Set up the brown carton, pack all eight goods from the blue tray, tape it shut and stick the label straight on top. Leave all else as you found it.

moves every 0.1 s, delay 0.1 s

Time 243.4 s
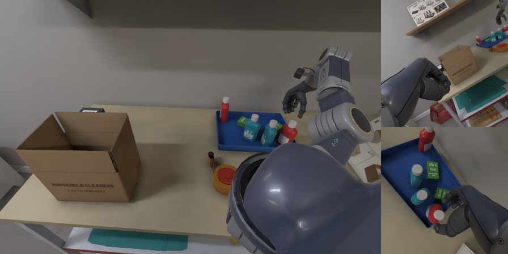C541 R608609400507594465476535590053t515513624i521580625m504581625r487581621l472584609e583565326 L374568233529586542485547413000t515459623i521449625m505451625r487449622l472447609e400583152 E455541

R501500499
hold
R500501499
R500516500500496500500
R501535499500492500500t500503500i500497500m500498500r500497500l500496500
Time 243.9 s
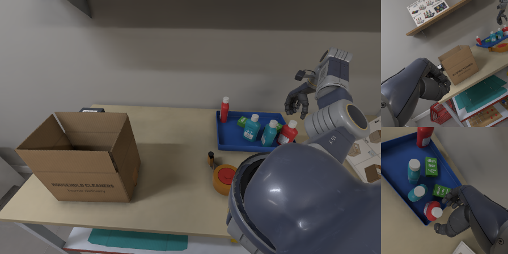C541 R610610400509593465476536590053t515513624i521580625m504581625r487581621l472584609e582564328 L374568233529586542485547413000t515459623i521449625m505451625r487449622l472447609e400583152 E455541

R501535499500494500500t500507500r500496500
R500522499t500502500i500499500r500498500
R500509499t500508500i500492500m500491500r500492500l500491500
Rt500511500i500488500m500488500r500488500l500487500
Rt500507500i500488500m500488500r500488500l500488500
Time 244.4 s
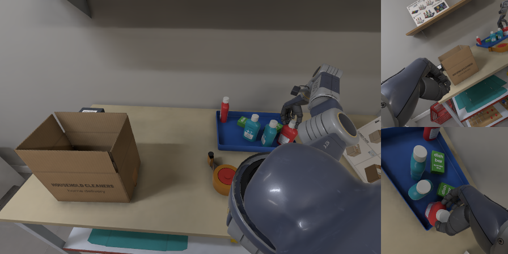C541 R610624401512593466469536588041t515519624i521574625m504575625r487574621l472575609e580570328 L374568233529586541485547413000t515459623i521449625m505451625r487449622l472447609e400583152 E455541

Rt500504499i500500499m500500499r500497500l500498500
R501501498500500500500t501516496i500497498m500498498
Rt502530490i499490496m500495497l500503500
Rt503536486i499484495m500492497
R501502498t503532488
